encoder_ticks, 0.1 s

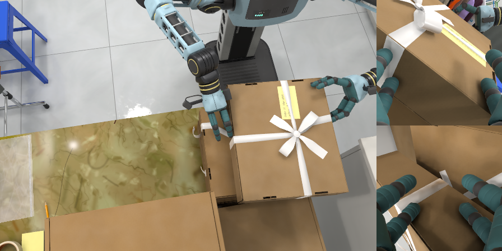R joints -20 126 31 99 -68 44 29, 600 -302 255, 73 17 -67, -68 5 -73, 47, tips 19 -32 131, 19 32 131, -19 32 131, -19 -31 131. L joints 104 45 -93 87 -18 40 -121, 570 19 286, 22 -96 -19, -81 -29 52, 98, tips 19 57 131, 19 -58 131, -19 -57 131, -19 59 131. Torso joints 481. Camera 889 -461 1185, -33 6 -94, 16 99 1
1824,3485,2399,3175,1271,2543,2380,47,19,-32,131,19,32,131,-19,32,131,-19,-31,131,3237,2564,993,3036,1844,2499,666,98,19,57,131,19,-58,131,-19,-57,131,-19,59,131,481

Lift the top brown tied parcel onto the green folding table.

1830,3479,2399,3185,1270,2540,2383,47,19,-31,130,19,32,130,-19,30,131,-19,-33,130,3304,2544,893,3033,1982,2495,563,83,19,57,131,19,-43,134,-19,-43,134,-19,55,132,482
